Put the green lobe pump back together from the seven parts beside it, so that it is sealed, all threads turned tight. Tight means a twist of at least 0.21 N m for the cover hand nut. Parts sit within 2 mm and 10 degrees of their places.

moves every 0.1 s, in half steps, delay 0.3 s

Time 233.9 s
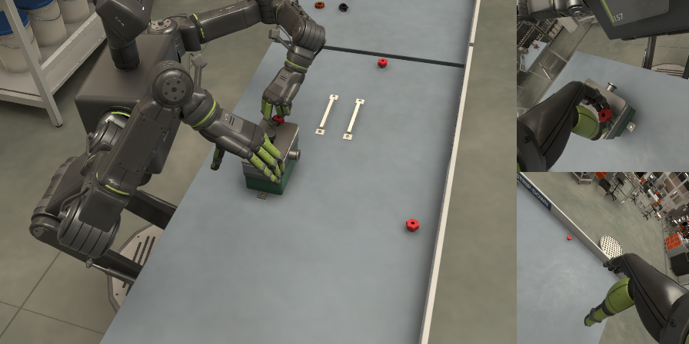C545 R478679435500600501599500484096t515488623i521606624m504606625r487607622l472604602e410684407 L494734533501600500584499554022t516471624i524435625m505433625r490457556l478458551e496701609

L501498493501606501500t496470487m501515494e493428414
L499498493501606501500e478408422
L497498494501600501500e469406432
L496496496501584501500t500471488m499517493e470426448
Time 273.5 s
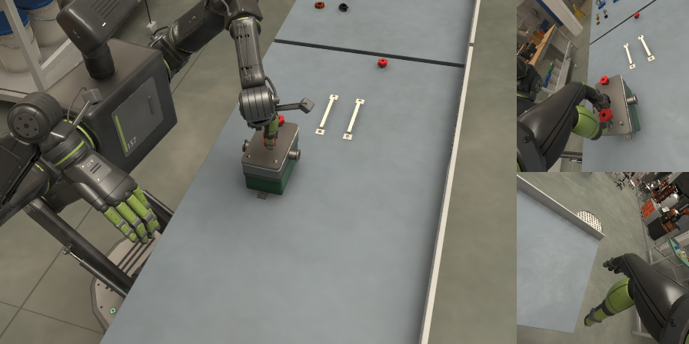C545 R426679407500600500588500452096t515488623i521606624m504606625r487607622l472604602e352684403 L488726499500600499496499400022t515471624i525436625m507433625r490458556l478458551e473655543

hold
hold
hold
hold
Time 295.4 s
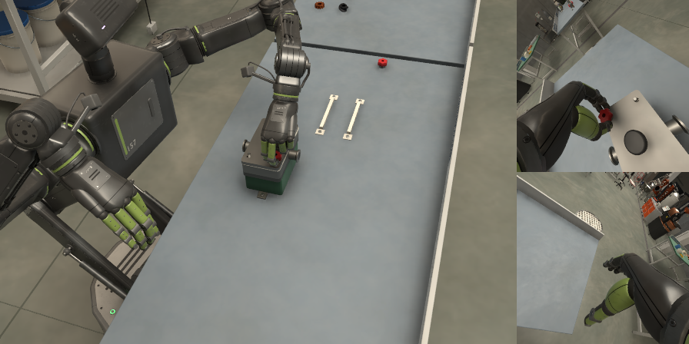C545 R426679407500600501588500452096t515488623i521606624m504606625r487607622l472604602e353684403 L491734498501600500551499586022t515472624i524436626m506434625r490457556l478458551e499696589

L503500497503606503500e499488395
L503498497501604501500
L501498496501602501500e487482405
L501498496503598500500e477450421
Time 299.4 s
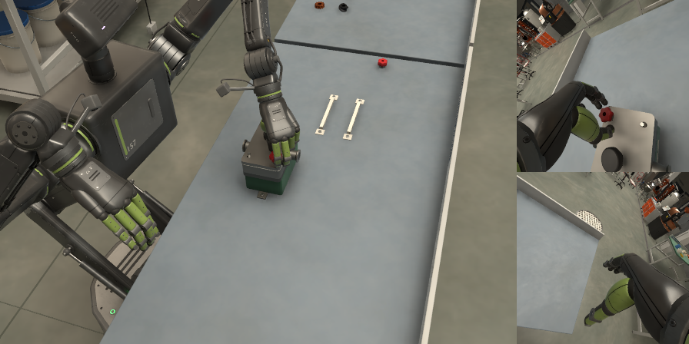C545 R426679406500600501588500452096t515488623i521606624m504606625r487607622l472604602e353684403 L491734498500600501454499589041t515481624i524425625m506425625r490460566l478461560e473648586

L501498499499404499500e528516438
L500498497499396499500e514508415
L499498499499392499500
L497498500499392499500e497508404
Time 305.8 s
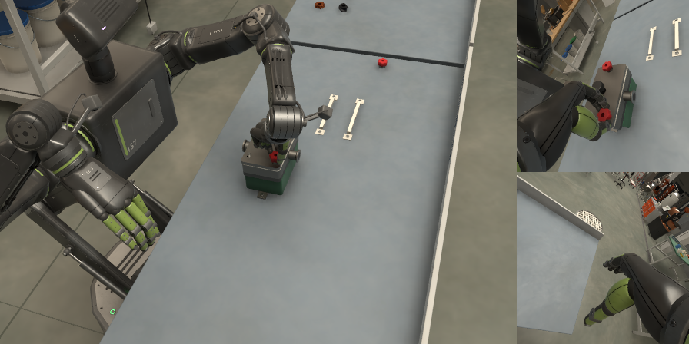C545 R427679406500600501588500452096t515488623i521606624m504606625r487607622l472604602e352684403 L492735498500600500536500407022t514471623i524436625m506432625r490457556l478458551e489675544

L496498501497434500500t500510500i499491500m500492500r500501502l500500503
L500498503499416499500t501508501i499491500m500496500r500502506l500501503e513502532
L501500504500402500500t501504501i499496500m500499500r500502504l501502506
L501500504497398500500m500502500r500502506l500501504e524514569
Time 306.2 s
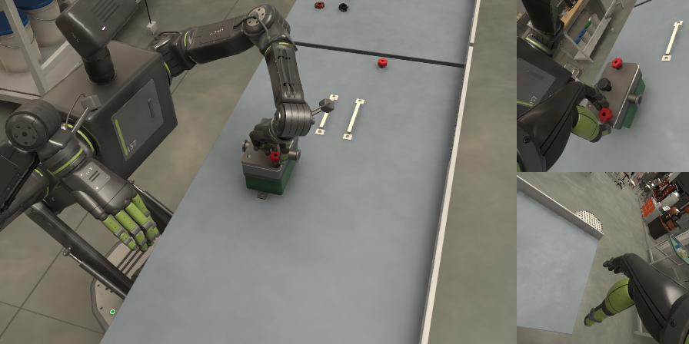C545 R426679406500600501588500452096t515488623i521606624m504606625r487607622l472604602e353684403 L491735497500600500564499423034t514477623i524429625m506426625r490457556l478458551e490676547

L499500504497398500500r500501505l500500503e533536589
L496498504499396501500r500501505l500500502e532548599
L499498504500396500500r500500502e522546600
L499498504499396499500r500500501
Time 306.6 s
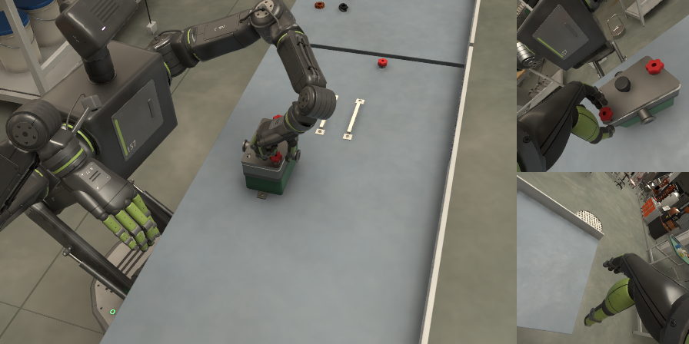C545 R426679406500600501588500452096t515488623i521606624m504606625r487607622l472604602e353684403 L492735497501600500599499488041t515481624i523425625m506426625r490460563l478460557e495679561

L497498503499394499500l500501501
L497498503499396499500e478474588
L497500503499398499500
L497500503499404499500l501500501e465450555
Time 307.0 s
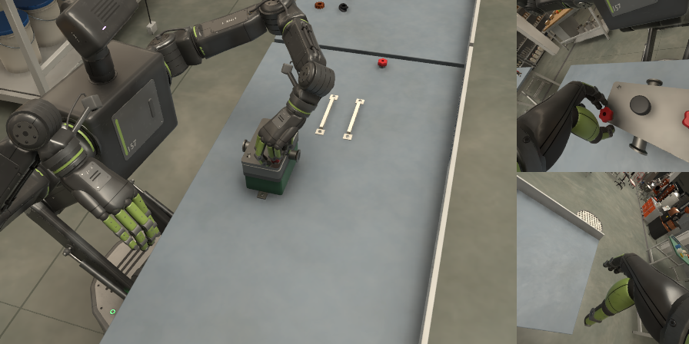C545 R427679406500600501588500452096t515488623i521606624m504606625r487607622l472604602e353684403 L492735498501600501578499563041t515481624i523425625m506426625r490460566l478460558e497684583

L499498501497410500500
L500498503497418500500e455424514
L500498503500426500500
L500496503500430500500
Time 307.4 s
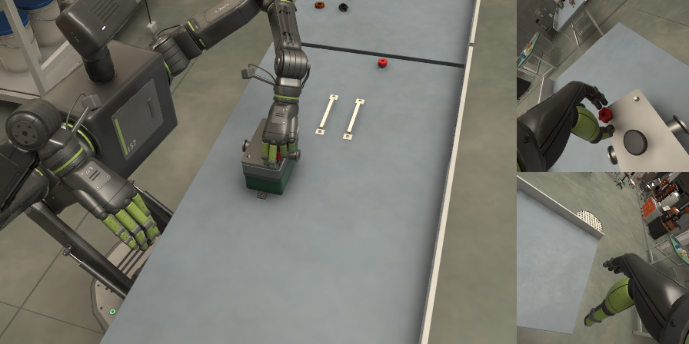C545 R426679406500600501588500452096t515488623i521606624m504606625r487607622l472604602e353684403 L491735498501600500516499599041t515481624i523425625m506426625r490460566l479461560e490674595

L501496501499432499500
L501498501499434499500e445426451
L499498501500434500500e470460459
L500498500500430500500e497490466
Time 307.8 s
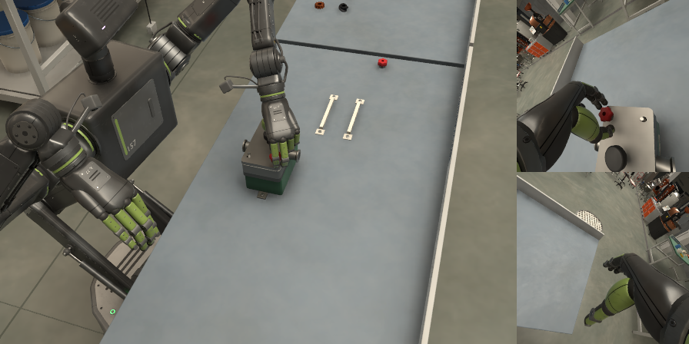C545 R426679406500600501588500452096t515488623i521606624m504606625r487607622l472604602e353684403 L491735498500600500464500593041t515481624i523425625m506426625r490460566l479461560e478655590

L501498501499416499500e518510456
L501498501499408499500e529520442
L500498500499420499500e521514439
L499498499499444499500
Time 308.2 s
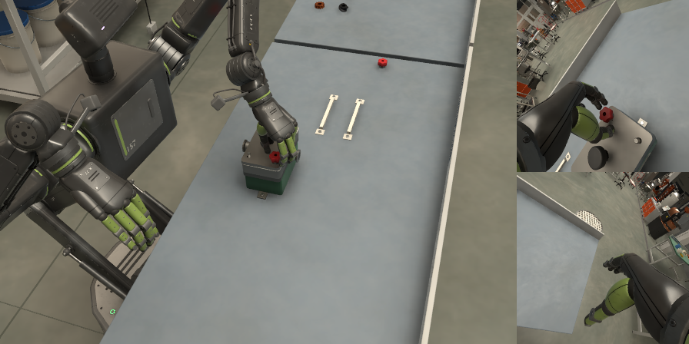C545 R426679406500600501588500452096t515488623i521606624m504606625r487607622l472604602e353684403 L491735498500600501421499561041t515481624i523425625m506426625r490460566l479461560e476651581

L497498500500470500500
hold
hold
hold
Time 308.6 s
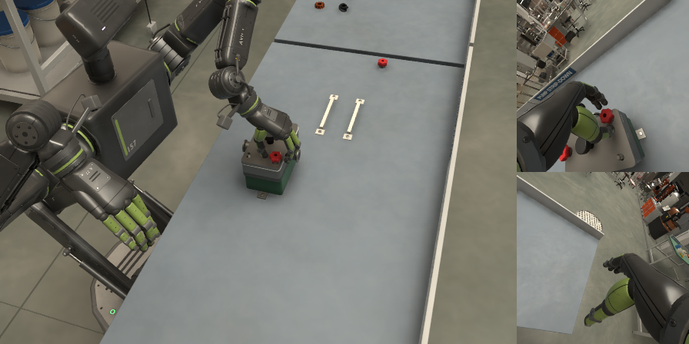C545 R426679406500600501588500452096t515488623i521606624m504606625r487607622l472604602e353684403 L491735497500600500402500521041t515481624i523425625m506426625r490460566l479461560e478651571

L500500503t500495500i500504500m500505500
hold
Lt500495500i500504500m500505500
Lt500496500i500504500m500505500
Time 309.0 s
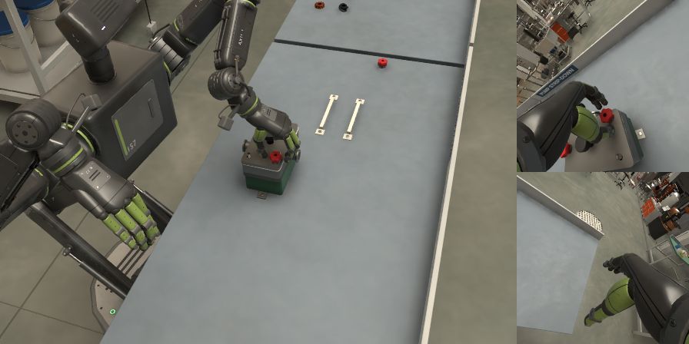C545 R426679406500600501588500452096t515488623i521606624m504606625r487607622l472604602e353684403 L491735498500600500402500521039t515480624i523426625m506427625r490460566l479461560e478651571

Lt500496500i500504500m500505500
Lt500501500i500504500m500505500
Lt500501500i500504500m500505500
Li500505500m500500499
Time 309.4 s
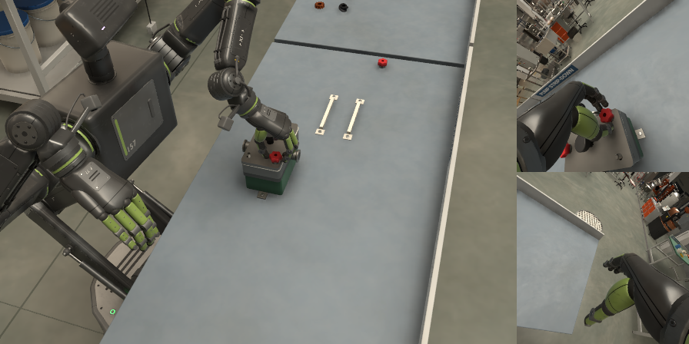C545 R426679406500600501588500452096t515488623i521606624m504606625r487607622l472604602e353684403 L491735498500600500402500521028t515475625i523432625m506434625r490460566l479461560e478652571

Lt500498500i501500500m500501499
Lt501485496i499505498m500507497r500500499l500500499
Lt502473492i498510496m500513495r500500497l500500497
Lt502475492i498511496
L500498503500504500500i499512497m499513495r500500497l501500497
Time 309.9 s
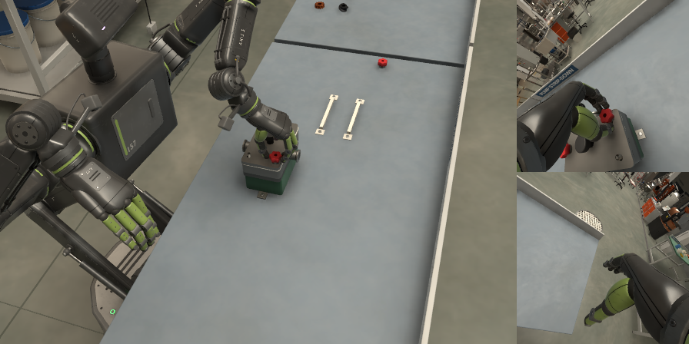C545 R426679406500600501588500452096t515488623i521606624m504606625r487607622l472604602e353684403 L491735498500600500402500521027t515476625i524434626m506435625r490460566l479461560e478652571

L500498503500516500500t503476492m499513495r500500497l501499498
L499498501500532500500l501499498
L499498501499552501500t502475492i498513496r500500497l500500498
L499500501500570503500m500513495r500500497l500500498e522534569
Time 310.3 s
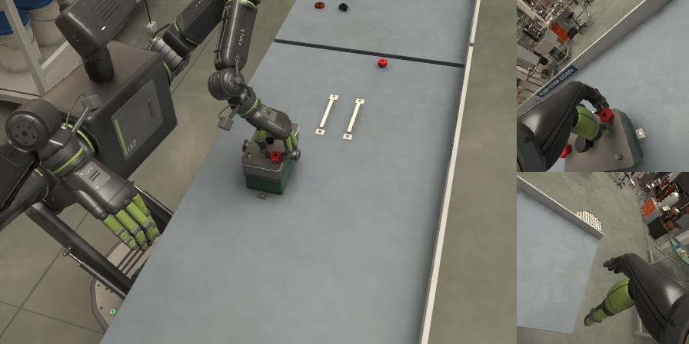C545 R426679406500600501588500452096t515488623i521606624m504606625r487607622l472604602e353684403 L491735498500600501403500524023t515473624i524435625m506436625r490460562l479461556e478652573

L499500501500580503500t502472490i498514495m500514494l500500498
L497500503501584501500t502470489i498516495m500515494r500499498l500499498
L497500503500582500500t503468487i498516494m500516493l500499498e521550558
L496500501499580501500r499499498e530566547
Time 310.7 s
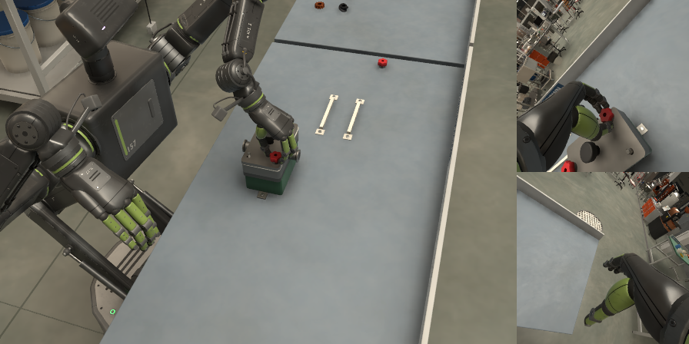C545 R427679406500600501588500452096t515488623i521606624m504606625r487607622l472604602e353684403 L491735498500600501422499562023t516473624i524435625m506436625r491460559l479460554e483659586

L493500501500578503500m499516493r499499499l500499499e543592534
L493500501500580503500e545606517
L494500503501582501500e541606498
L494498503501588501500r500498499e538602476
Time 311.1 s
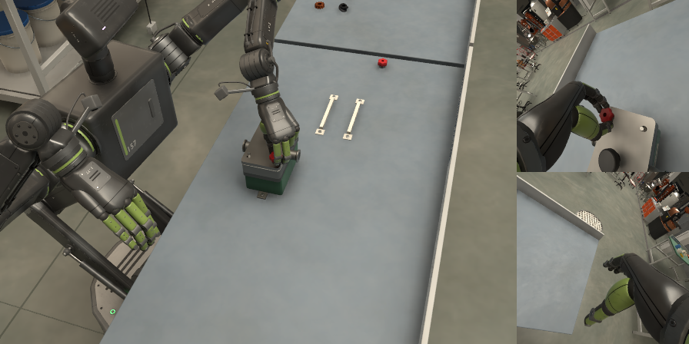C545 R427679406500600501588500452096t515488623i521606624m504606625r487607622l472604602e353684403 L491735498501600500471500596022t515473624i524435625m507436625r490459557l479459552e490674597

L496498501501596501500
L497498503500602503500
L497498503501604501500
L497498503501604501500
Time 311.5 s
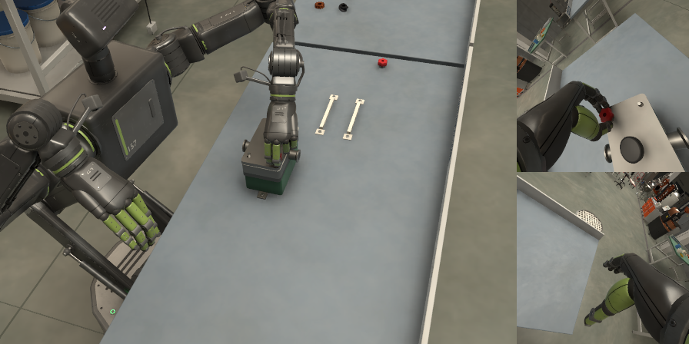C545 R427679406500600501588500452096t515488623i521606624m504606625r487607622l472604602e353684403 L492735498501600500533500594022t515473624i524435625m506436625r490458556l478458551e498694592

L500496503500602500500e508502407
L500496503500602500500e500486407
L500496503501602499500
L503496503501600499500e488486412
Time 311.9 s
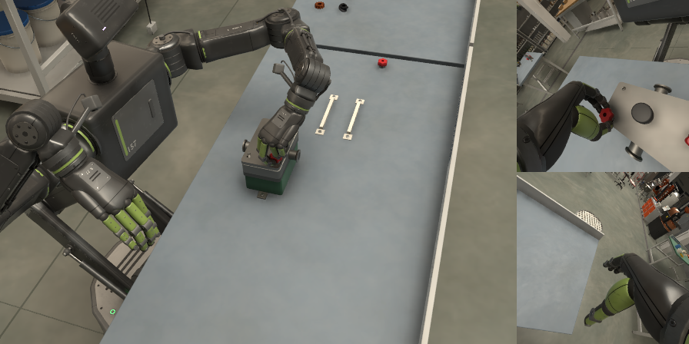C545 R427679406500600501588500452096t515488623i521606624m504606625r487607622l472604602e353684403 L492735498500600500590500544022t516473624i524435625m506437625r490457556l478458551e501699574

L503496503501598499500e480456424
L503494503501592499500e470426437
L504494504501580499500t501470488i497518494e466418449
L504494504501564499500e466430461
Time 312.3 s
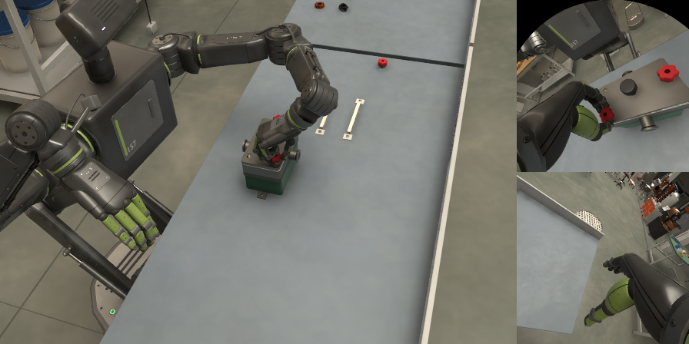C545 R426679406500600501588500452096t515488623i521606624m504606625r487607622l472604602e353684403 L491735497499600500595500469022t517472624i524434625m506436625r490457556l478458551e499694556

L504494504501550499500e472450472
L504494504499534499500t498471489e482468485
L506494506499516499500
hold
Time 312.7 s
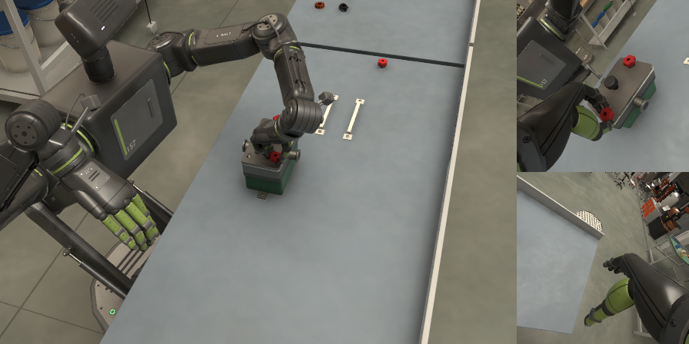C545 R426679406500600501588500452096t515488623i521606624m504606625r487607622l472604602e353684403 L491735497499600500564501423022t519472624i524433625m506437625r490457556l478458551e492680547

hold
L506494503t497476491i498515495m500513494
Lt498491497i499506498m500505498
Lt500501500i500499500m500499500
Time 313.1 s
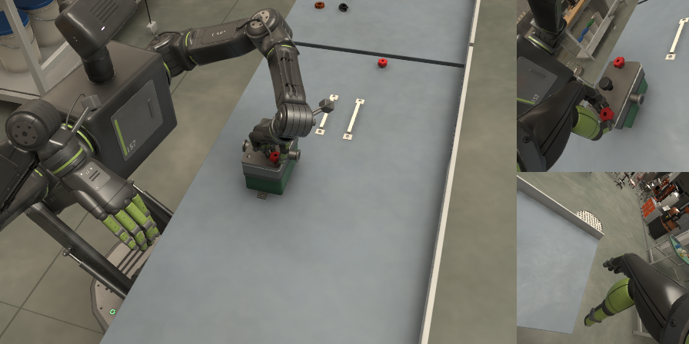C545 R426679406500600501588500452096t515488623i521606624m504606625r487607622l472604602e353684403 L491735497499600500555501416022t519472624i523433625m505436625r490457556l478458551e491679546

Lt500503500i500497500m500497500
Lt500505500i500496500m500496500
Lt499511500i500490500m501489499r500500503l500500502
Lt497509501m501488499r500501504l500501503
Li500496500m501491499r500502507
Li500501500m501498500l501502505
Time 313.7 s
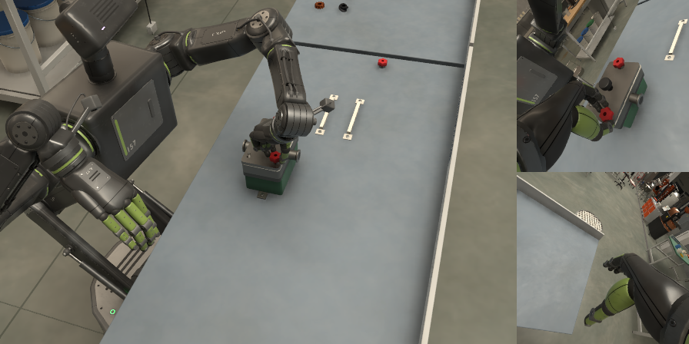C545 R427679406500600501588500452096t515488623i521606624m504606625r487607622l472604602e353684403 L491735497499600500555500416030t519475624i523429625m505431626r490457556l478458551e491678546

Lt499500500m500502500r500500503l500501503
Lr500500502l500500503
Lr500500502l500500502
Lt499500500
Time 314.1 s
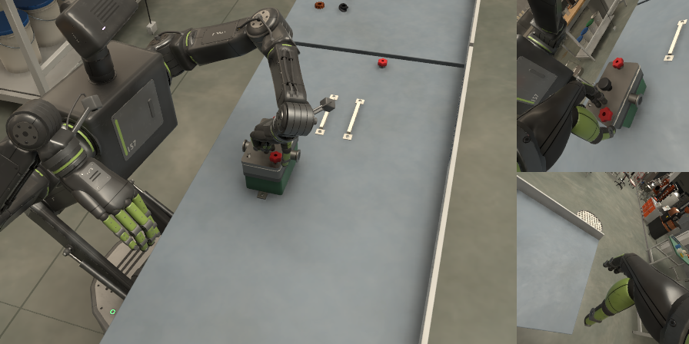C545 R426679406500600501588500452096t515488623i521606624m504606625r487607622l472604602e353684403 L492735497500600500555500417046t516483625i523423625m506422625r490459563l478460556e491678546

hold
L499496504r500501501l501500501
L499482504500492500500e494486500
L500464506499482499500l500501501e490474504
L511454523499462499500e497472528
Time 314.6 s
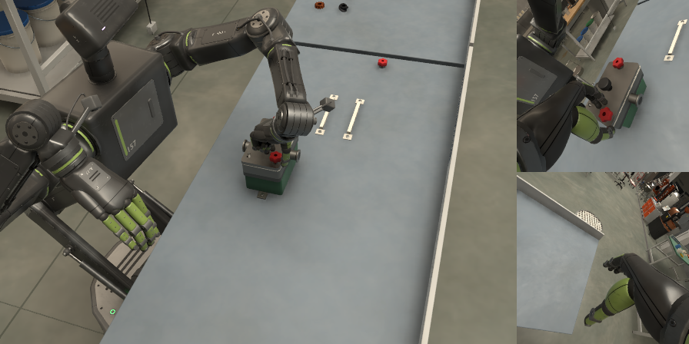C545 R426679406500600501588500452096t515488623i521606624m504606625r487607622l472604602e353684403 L492735498500600500555500417045t515483625i523424625m506423625r490459565l478460559e491678546

L527452547500440500500e507478558
L544466569500428500500e515488585
L553486583499424499500l501500500e517498602
L556498589497422500500e513506612
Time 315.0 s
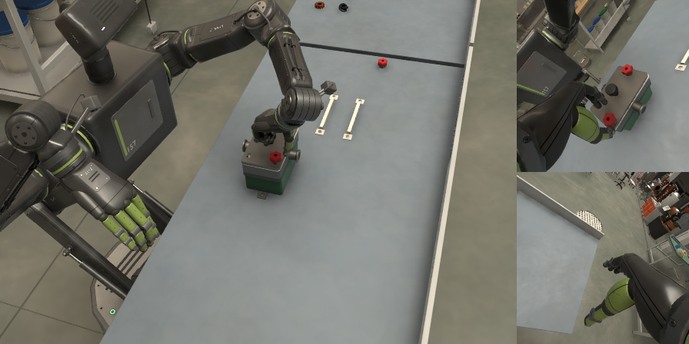C545 R426679406500600501588500452096t515488623i521606624m504606625r487607622l472604602e353684403 L494726502500600500577500436045t515483625i523424625m506423625r490460566l478461560e491673553

L556504589499420501500e509518613
L554512587500420500500e505532612
L553518586500422500500e498538610
L553520586500422500500e491542606
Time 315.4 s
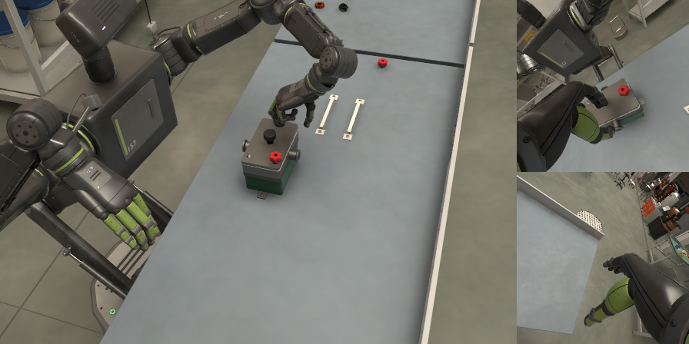C545 R427679406500600501588500452096t515488623i521606624m504606625r487607622l472604602e353684403 L507725521500600500599500490045t515483625i523424625m506423625r490460566l479461560e494674577

L556520586500422500500
L554520585500422500500e475542593
L554520585501422499500e469542588
L554520585501422499500e464534579
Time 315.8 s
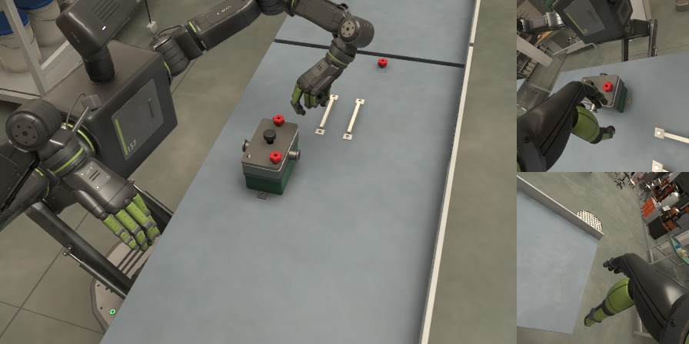C545 R427679406500600501588500452096t515488623i521606624m504606625r487607622l472604602e353684403 L519730539500600500587500549045t515483625i523424625m506423625r490460566l479461560e492683601

L554520585499422499500e459528572
L554520585499422499500
L554518585501422499500
L554518585501422499500
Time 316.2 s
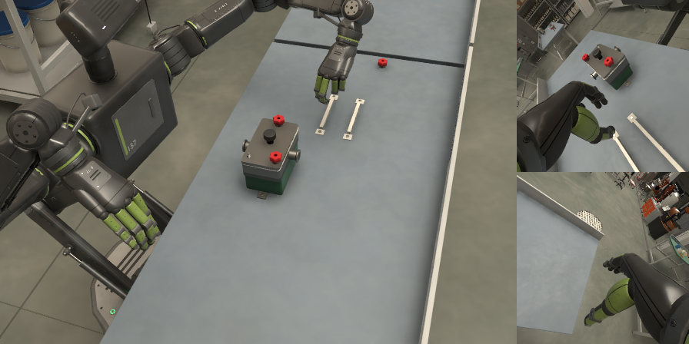C545 R427679406500600501588500452096t515488623i521606624m504606625r487607622l472604602e353684403 L532735558500600500544500590045t515483625i523424625m506423625r490460566l479461560e485691618

L554520582500422500500
L554520582500422500500
L556520583501422499500
L556520583501422499500
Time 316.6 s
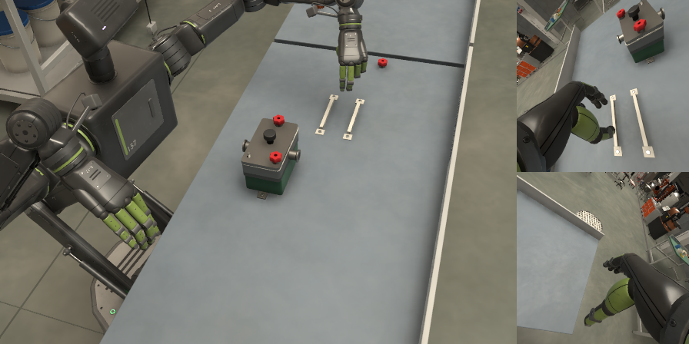C545 R427679407500600501588500452096t515488623i521606624m504606625r487607622l472604602e353684403 L544739577499600500486500599045t515483625i523424625m506423625r490460566l479461560e476698630

L556520583501422499500
L556520583501420499500
L557518582501420499500
L557518582503422500500
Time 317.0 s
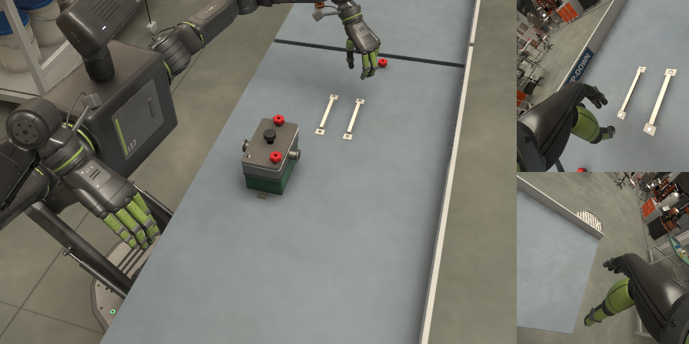C545 R426679407500600501588500452096t515488623i521606624m504606625r487607622l472604602e353684403 L557744596499600499432500574045t515483625i523424625m506423625r490460566l479461560e471703635

L557520582503422500500
L554520579501424499500
L550520572501428499500
L540520556503442500500
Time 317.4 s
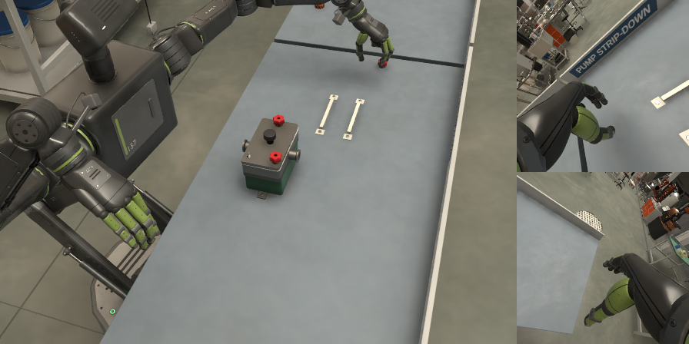C545 R426679407500600501588500452096t515488623i521606624m504606625r487607622l472604602e353684403 L569749615499600499402500522045t515483625i523424625m506423625r490460566l479461560e472703634

L527516535503460500500
L513508515503480500500
L503502503501494499500
L500498497
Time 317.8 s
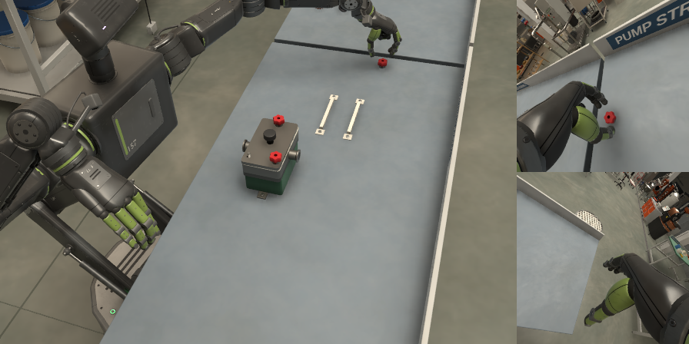C545 R427679407500600501588500452096t515488623i521606624m504606625r487607622l472604602e353684403 L578754628500600500402500479045t515483625i523424625m506423625r490460566l479461560e478701628

hold
L499498499
L499508501
L499520504
L499526504
